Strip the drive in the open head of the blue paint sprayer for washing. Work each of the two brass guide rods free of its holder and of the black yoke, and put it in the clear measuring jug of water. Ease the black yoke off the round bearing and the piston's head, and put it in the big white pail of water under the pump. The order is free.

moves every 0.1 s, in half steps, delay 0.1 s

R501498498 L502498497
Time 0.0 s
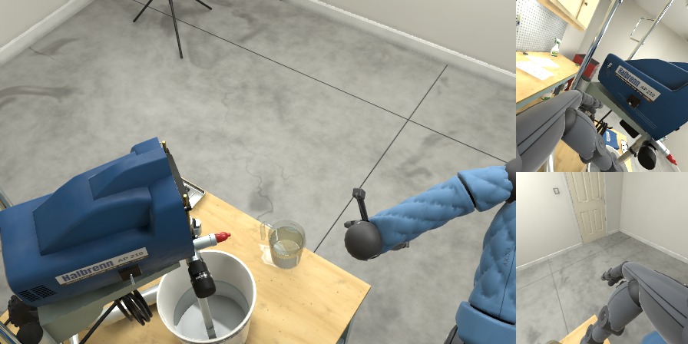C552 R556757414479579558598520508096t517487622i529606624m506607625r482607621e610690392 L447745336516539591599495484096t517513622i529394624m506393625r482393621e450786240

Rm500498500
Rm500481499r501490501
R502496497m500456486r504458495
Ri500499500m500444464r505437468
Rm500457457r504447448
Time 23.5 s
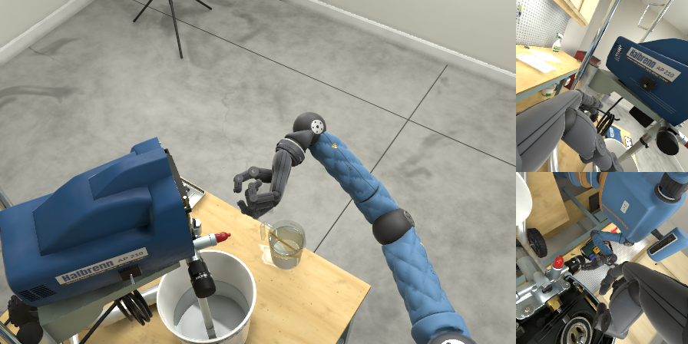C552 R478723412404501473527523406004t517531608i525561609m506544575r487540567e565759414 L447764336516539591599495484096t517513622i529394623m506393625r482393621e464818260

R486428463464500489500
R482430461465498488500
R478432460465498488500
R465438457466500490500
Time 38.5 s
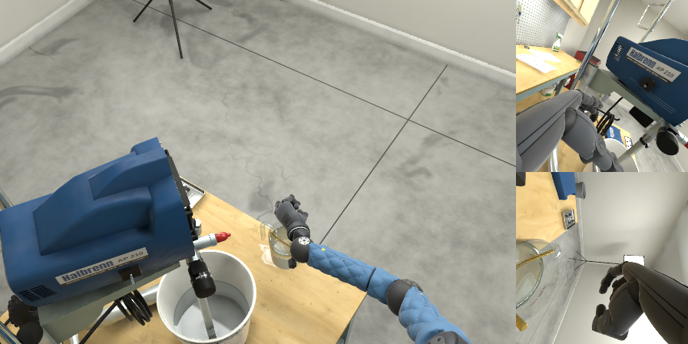C552 R517844487541552575422476558009t518529608i526564609m506544575r487540567e582811395 L447764336516539591599495484096t517513622i529394623m506393625r482393621e464818260

R478408448501484529500
R476412445500482531500
R476412445499482532500
R476410445500482533500
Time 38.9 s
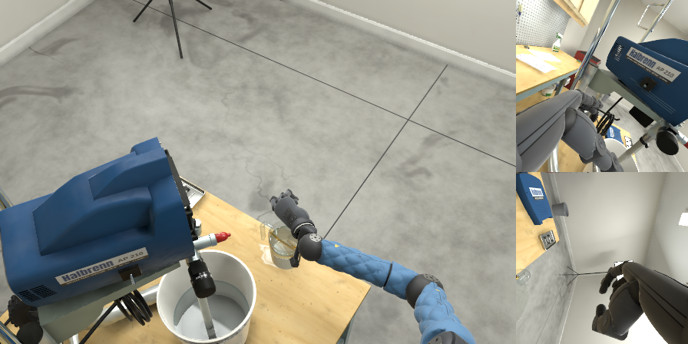C552 R511823475517559579422459548009t518529608i526564609m506544575r487540567e595808397 L447764336516539591599495484096t517513622i529394623m506393625r482393621e464818260

R476412445500482533500e524490503
R476412445502482532500e518490504
R476412445500482531500
R476412445500482531500
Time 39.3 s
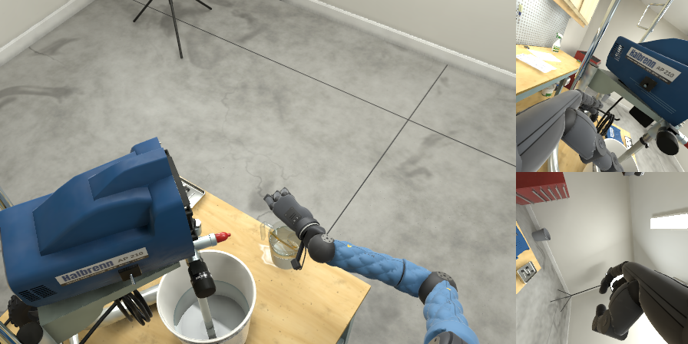C552 R504804464492560580429440537009t518529608i526564609m506544575r487540567e600806397 L447764336516539591599495484096t517513622i529394623m506393625r482393621e464818260

R475414442503482530500
R474416439504482528500
R474414439501482529500
R473412441501482529500e482502503
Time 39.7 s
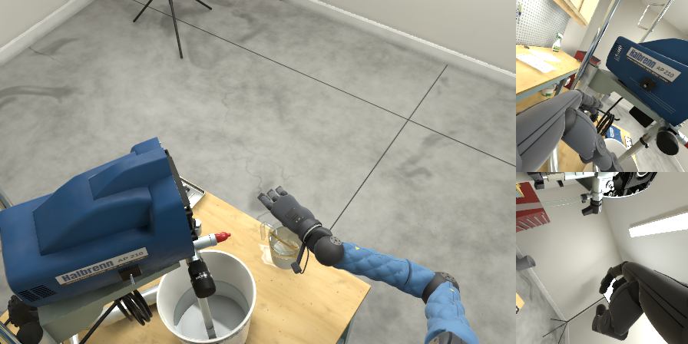C552 R498786451468554578439425527009t518529608i526564609m506544575r487540567e599807397 L447764336516539591599495484096t517513622i529394623m506393625r482393621e464818260

R473414441504482528500e477502502
R473416441504482528500e471506501
R473416441503480530500e464508501
R472416440501478529500
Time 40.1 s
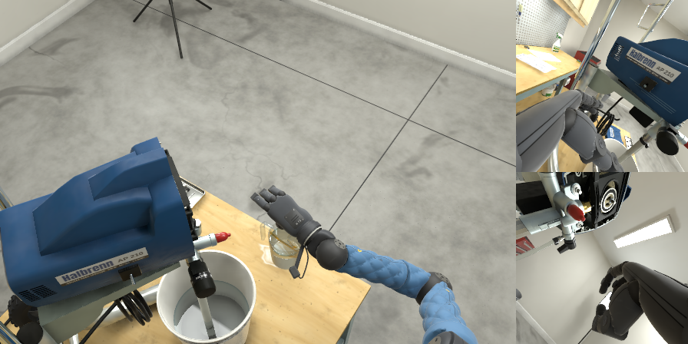C552 R491767439447544573454413519009t518529608i526564609m506544575r487540567e594808397 L447764336516539591599495484096t517513622i529394623m506393625r482393621e464818260

R472416440502478527500
R470418439504478528500
R469418440504478528500
R469418440502478527500
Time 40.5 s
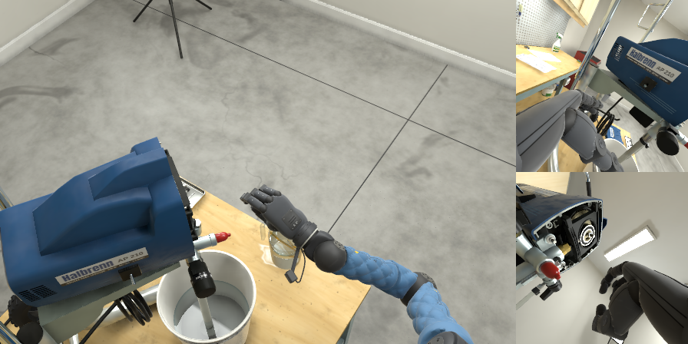C552 R483749426428530563471405511009t518529608i526564609m506544575r487540567e583809397 L447764336516539591599495484096t517513622i529394623m506393625r482393621e464818260

R469418440502478527500
R469420440501478529500e433496494
R469418440503476530500e430492492
R469418440504476528500
